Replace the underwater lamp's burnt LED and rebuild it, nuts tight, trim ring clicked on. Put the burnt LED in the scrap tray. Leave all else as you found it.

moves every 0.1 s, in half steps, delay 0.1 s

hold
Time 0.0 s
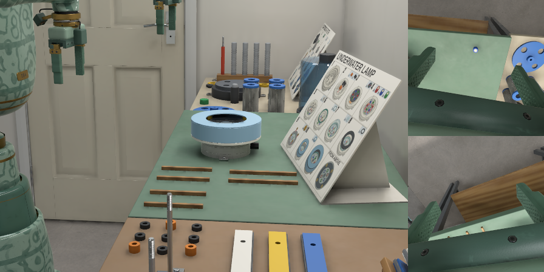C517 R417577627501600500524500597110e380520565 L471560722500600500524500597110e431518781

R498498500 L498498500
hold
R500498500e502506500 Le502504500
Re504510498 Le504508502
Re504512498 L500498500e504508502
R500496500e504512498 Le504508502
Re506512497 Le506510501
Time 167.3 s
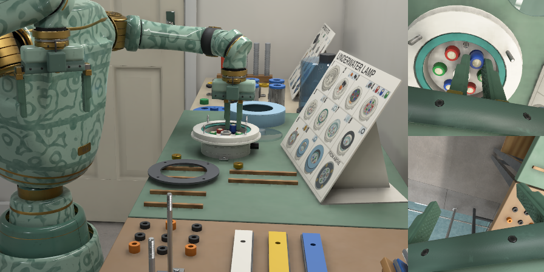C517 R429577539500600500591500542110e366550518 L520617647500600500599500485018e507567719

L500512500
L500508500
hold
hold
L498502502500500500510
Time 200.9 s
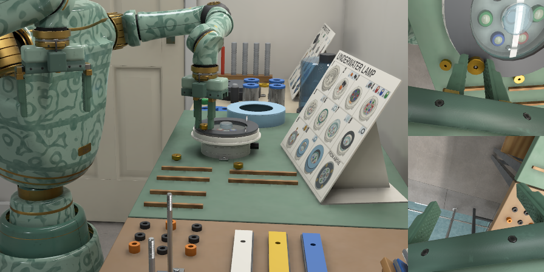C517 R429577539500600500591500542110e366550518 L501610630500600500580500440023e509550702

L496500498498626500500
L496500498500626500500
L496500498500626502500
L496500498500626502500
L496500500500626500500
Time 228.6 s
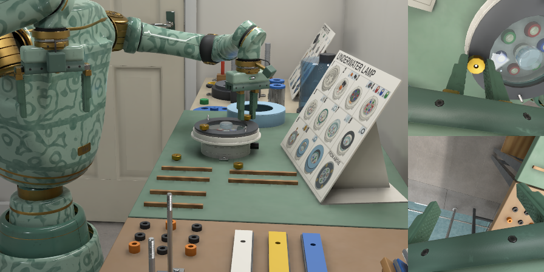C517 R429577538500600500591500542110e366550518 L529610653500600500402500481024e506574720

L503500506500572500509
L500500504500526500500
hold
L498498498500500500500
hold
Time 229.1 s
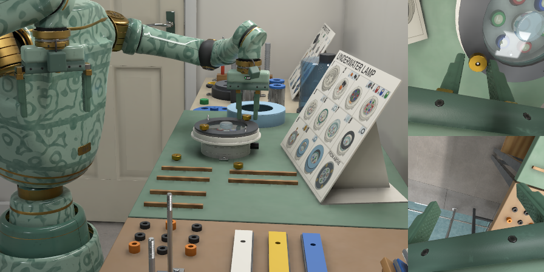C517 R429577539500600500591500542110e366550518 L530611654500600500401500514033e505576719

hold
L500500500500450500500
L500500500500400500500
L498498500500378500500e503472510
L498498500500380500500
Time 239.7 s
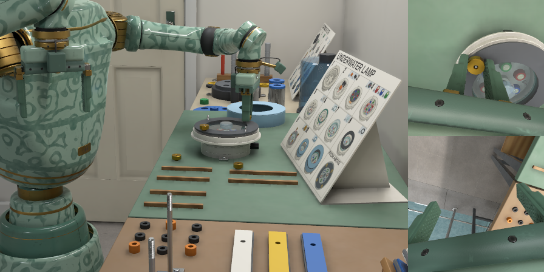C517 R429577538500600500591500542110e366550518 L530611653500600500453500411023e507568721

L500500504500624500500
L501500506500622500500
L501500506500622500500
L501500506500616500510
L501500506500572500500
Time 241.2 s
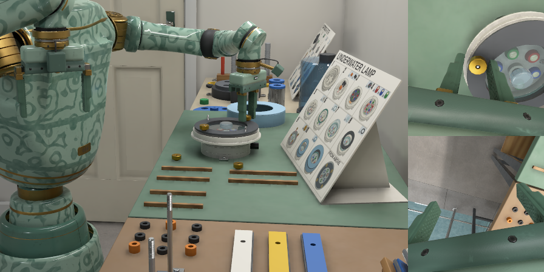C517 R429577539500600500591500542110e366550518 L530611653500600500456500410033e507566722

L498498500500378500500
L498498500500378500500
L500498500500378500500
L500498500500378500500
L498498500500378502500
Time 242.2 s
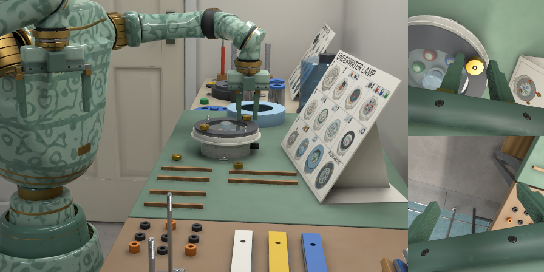C517 R429577539500600500591500542110e366550518 L530611654500600500600500509033e507552723

L498498498500378500500
L498500500500378500500
L498500500498378500500
L498498500498376502500
L500498500500376502500
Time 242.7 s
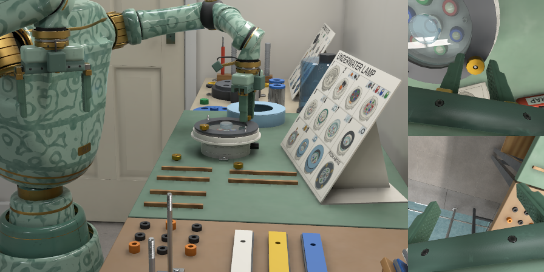C517 R429577539500600500591500542110e366550518 L530611653500600500524500597033e506544722

L500498500500378500500
L498498500500380500500
L498498500500378500500
L500498500500386502479
L500498500500426500500
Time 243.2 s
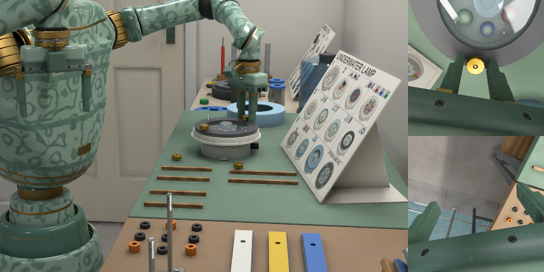C517 R429577539500600500591500542110e366550518 L530611653500600500424500565024e505536719

hold
hold
hold
hold
L498498500500548500500
L498498500500594500500
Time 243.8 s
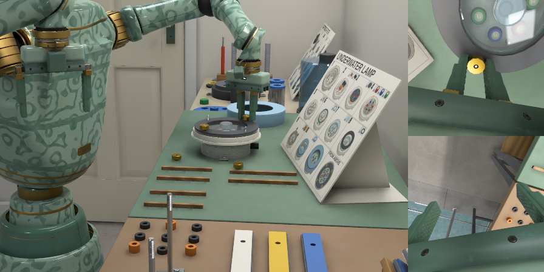C517 R429577539500600500591500542110e366550518 L530611653500600500425500566024e505536719

L498498500498614500500
L498498500498616500500
L498498502498618500500
L498498502498618498500
L498498502498616498500
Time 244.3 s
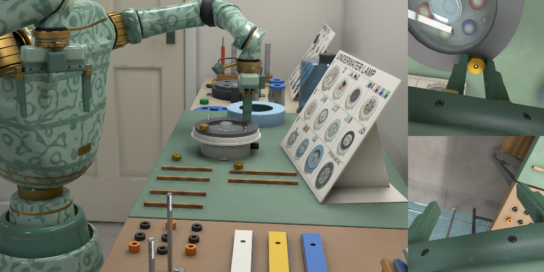C517 R429577539500600500591500542110e366550518 L530611653500600500521500598024e506544722

L498498502500616500500
L498498502500618500500
L498498502500618500500
L500498504500616500500
L500498504500616500500
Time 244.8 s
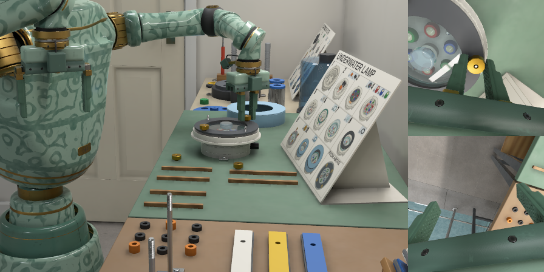C517 R429577539500600500591500542110e366550518 L530611653500600500596500529024e507552723

L500498504500616500500
L500498504500618498500
L500498504500618498500
L501498506500618498500
L501498506500616498500
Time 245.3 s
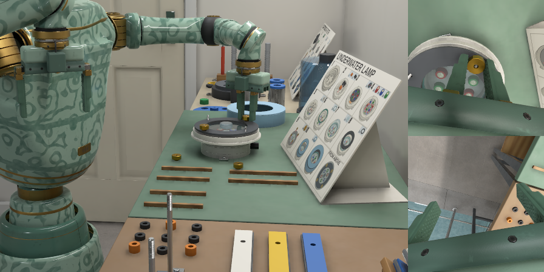C517 R429577538500600500591500542110e366550518 L529611653500600500571500430024e507559723

L501498506500616498500
L503498506500616498500
L503498506500616498500
L503500506500616498500
L503500506500616498500
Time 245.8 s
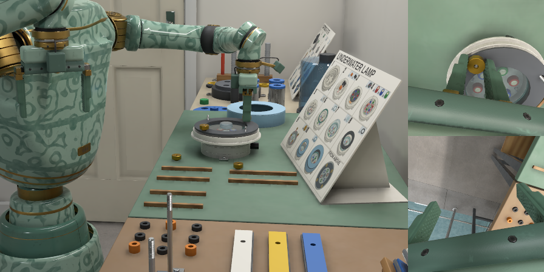C517 R429577538500600500591500542110e366550518 L529611653500600500474500404024e507566722

L503500506500618498500
L503500506500618500500
L503500506500618500500
L503500506500610498500
L503500506500570498500
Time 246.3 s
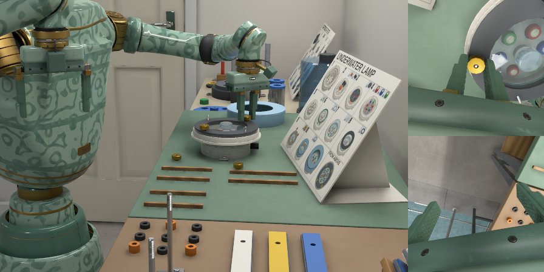C517 R429577539500600500591500542110e366550518 L529611653499600499403499474024e506574720

L502500504502530498500
L502500504
hold
L502500504500500500516
hold
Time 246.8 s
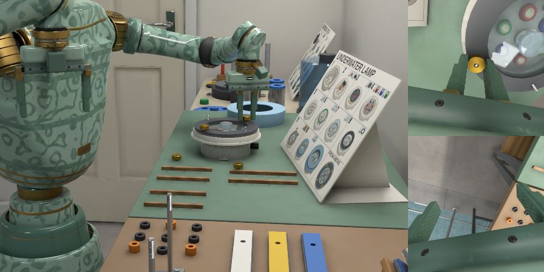C517 R429577539500600500591500542110e366550518 L529611653500600500401500486025e506574720

hold
hold
L498496498
L498484498
L498470498500494500500
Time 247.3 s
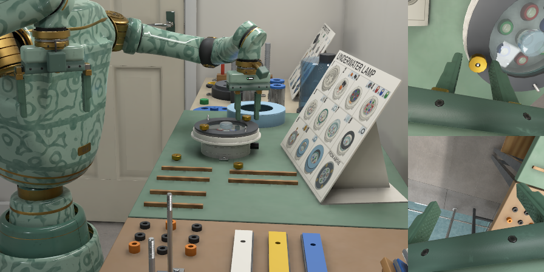C517 R429577539500600500591500542110e366550518 L530610653500600500401500486040e506574720

L496466484500464500500
L494470464500432500500
L489480441500408500500
L486488425500396500500
L484494415500394500500
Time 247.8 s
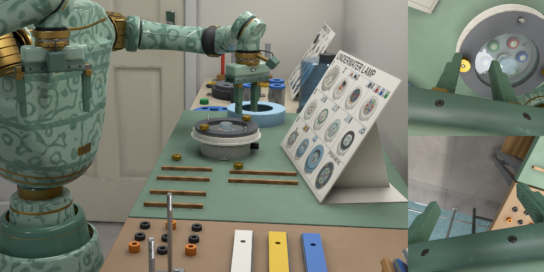C517 R429577539500600500591500542110e366550518 L528604642500600500428500431040e509563711

L484496415500394500500
L484498413500392500500
L484500413498394500500
L484500415498394500500
L485504417500392500500
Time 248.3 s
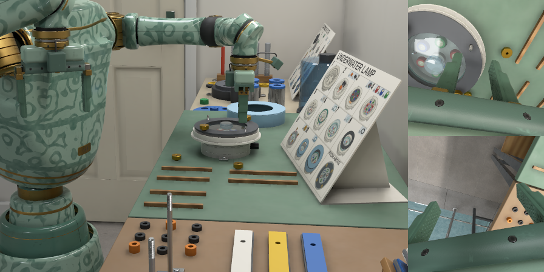C517 R429577539500600500591500542110e366550518 L524604620500600500517500402040e508554690

L486516431500394500500
L490532447500394500500
L494550462500394500500
L495560474500396498500
L496560486498410498500
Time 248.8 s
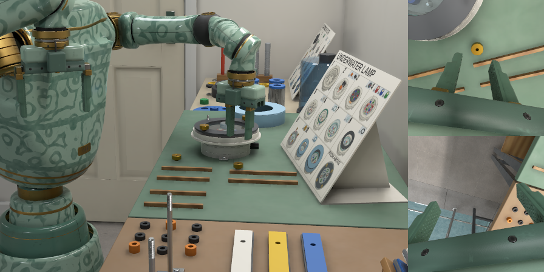C517 R429577539500600500591500542110e366550518 L522614606500600501591501459040e504553676

L497550494498430500500
L498528498498460500500
L498510500500486500500
hold
hold
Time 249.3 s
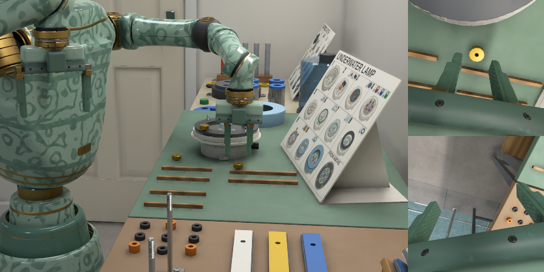C517 R429577539500600500591500542110e366550518 L521621606500600500600500491040e503555676

L500518502
L502536502
L502542502
L500534502
L498520500
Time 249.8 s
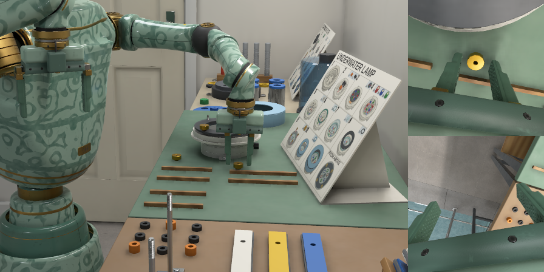C517 R429577539500600500591500542110e366550518 L522628606500600500600500490040e503560675

hold
hold
hold
L500498502500500500472
hold
hold
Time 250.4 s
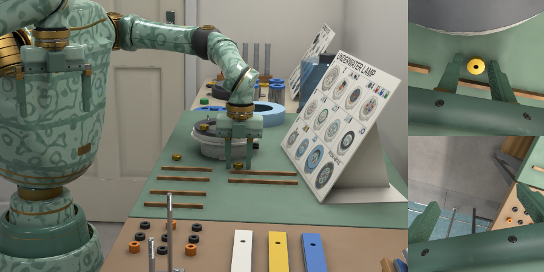C517 R429577539500600500591500542110e366550518 L522629606500600500600500490024e503561675

hold
L498480500500484500500
L498448500500458500500
L496416504500432500500
L495394511500412500500
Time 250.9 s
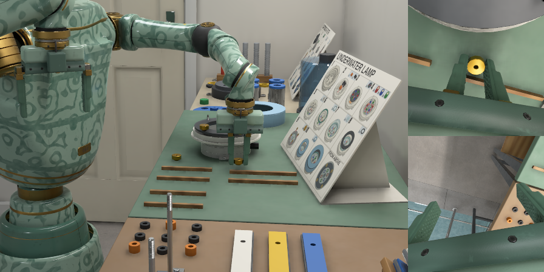C517 R429577539500600500591500542110e366550518 L522623606500600500599500511023e504554676

L492390521500400502500e496404521
L485400532500394502500
L478424555500394502500
L467460582502398502500
L459484603502400502500
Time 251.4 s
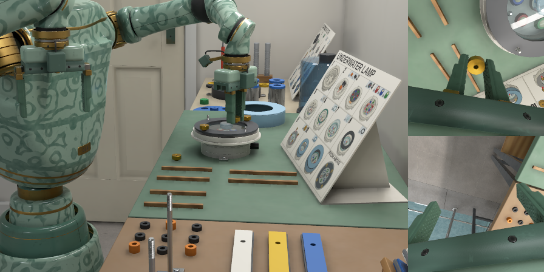C517 R429577539500600500591500542110e366550518 L519600613501600499559500580023e503534684

L456496612500402502500
L455500616500404504500
L455502616500404504500e479462601
L458500609502408502500e474468593
L462500595502420502500
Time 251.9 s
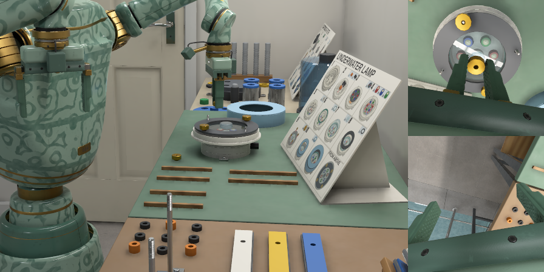C517 R429577539500600500591500542110e366550518 L508599645501600499466501594023e498518716

L473504567502444502500
L485512532500472502500
L497514508
hold
hold
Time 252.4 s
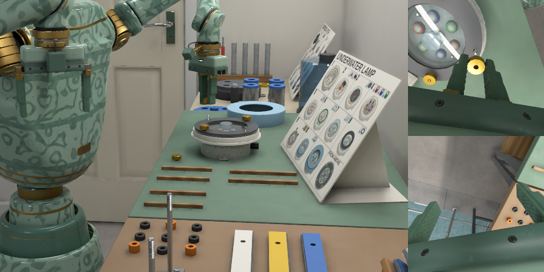C517 R429577539500600500591500542110e366550518 L503601656500600500437500577023e496517723

hold
L498518500
L500536500
L500536502
L500522502
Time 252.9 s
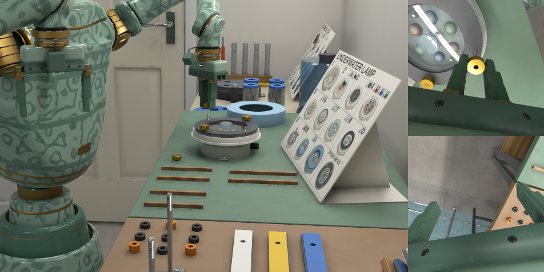C517 R429577539500600500591500542110e366550518 L503605656500600500437500577023e498519722

L498516502
L498514500
L500514500
L498514500
L498508500
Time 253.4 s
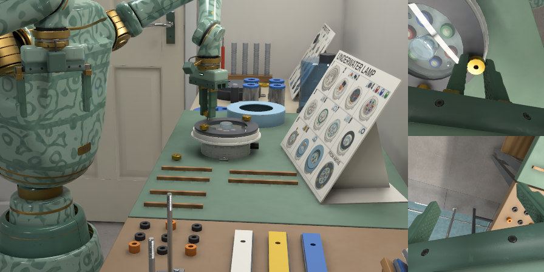C517 R429577539500600500591500542110e366550518 L503610656500600500437500577023e499521721

hold
L498500500
hold
L498500500500508500500
L498500500500550500500
L498500500500594500500
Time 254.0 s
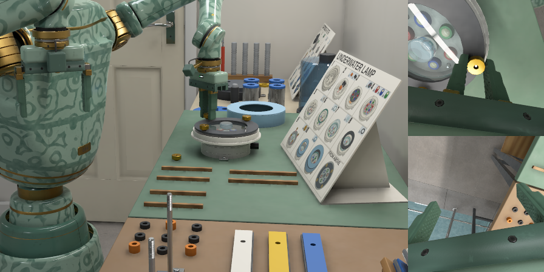C517 R429577539500600500591500542110e366550518 L504611656500600500442500581023e500523721

L498500500500618500500
L498500502500624500500
L498500502500622498500
L498500502500622498500
L498500502500622500500
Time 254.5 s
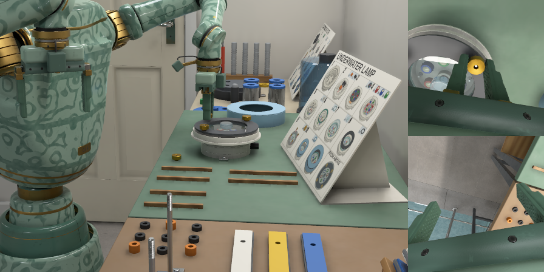C517 R429577539500600500591500542110e366550518 L503611656500600500543500590023e503533725

L498500502500624500500
L500500502500624500500
L500500504500622498500
L500500504500622498500
L500500504500624500500
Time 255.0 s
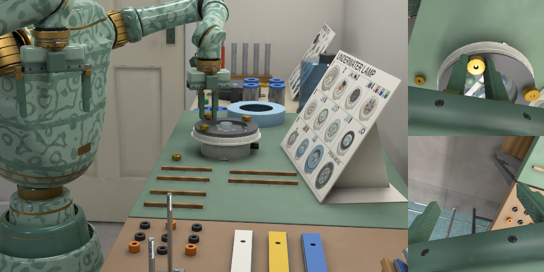C517 R429577539500600500591500542110e366550518 L503611656500600500600500501023e504542728

L500500504500624498500
L500500504500622498500
L500500504500622498500
L500500504500622498500
L503500506500624498500
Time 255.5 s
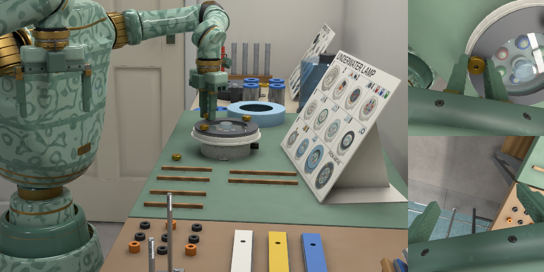C517 R429577539500600500591500542110e366550518 L503611656500600500544500410023e505550729

L503500506500622498500
L503500506500622498500
L503500506500622498500
L503500506500622498500
L503500506500622498500
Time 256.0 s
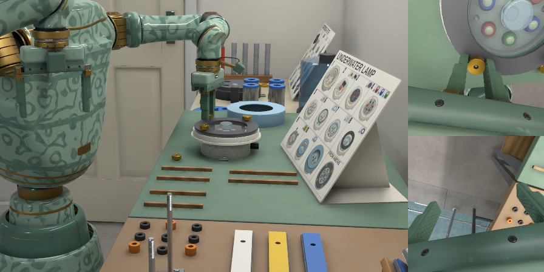C517 R429577538500600500591500542110e366550518 L503611656500600500438500422023e505558729

L503500506500624500500
L503500506500622500500
L503500506500624498500
L503500506500616498510
L503500506500574500500
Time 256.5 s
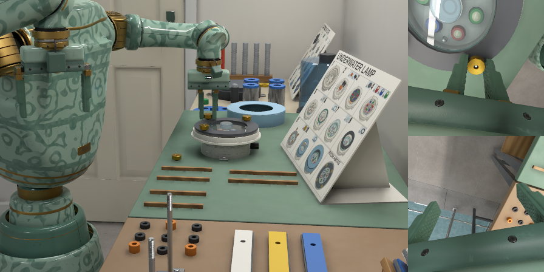C517 R429577538500600500591500542110e366550518 L503611656500600500402500521024e505566728

L500500504500528500500
hold
L498500500502490500500
L498500500500450500500
L498498500500406500500
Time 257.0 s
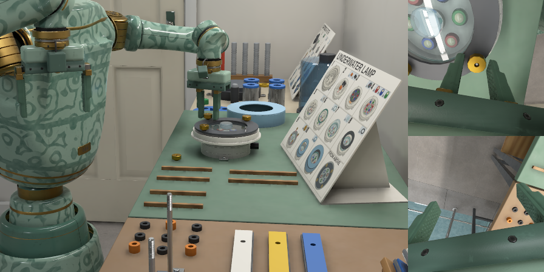C517 R429577539500600500591500542110e366550518 L503611656500600500407500536033e505566728

L500498500500382500500
L500498500500376500500
L500498500500376500500
L498498500500376500500
L498498500500378500500
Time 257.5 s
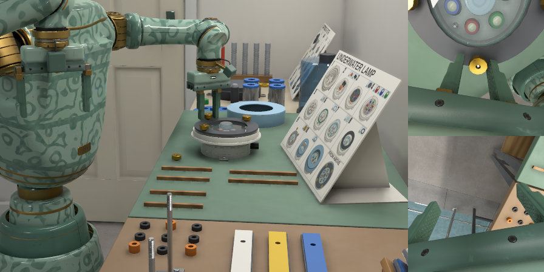C517 R429577539500600500591500542110e366550518 L503611656500600500424500436033e505558729

L500498500500378500500
L500498500500378500500
L498498500500378500500
L498496500500378500500
L500496500500378500500
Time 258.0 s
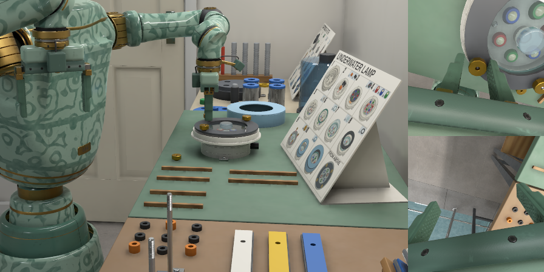C517 R429577539500600500591500542110e366550518 L503611656500600500525500403033e505550729

L500498500500378500500
L500498500500376500500e497464492
L498498500500378502500
L498498500500378502500
L498498500500378500500
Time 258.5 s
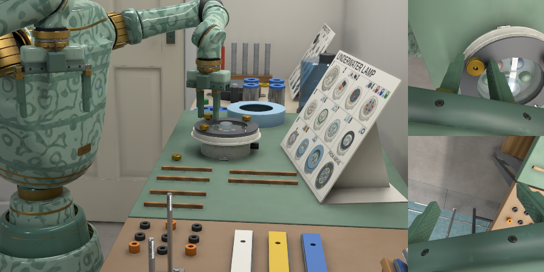C517 R429577539500600500591500542110e366550518 L503611656500600500598500481033e504541728

L498498500500378500500
L498498500500378500500
L500498500500378502500
L500498498500380502500
L498498498500378500500
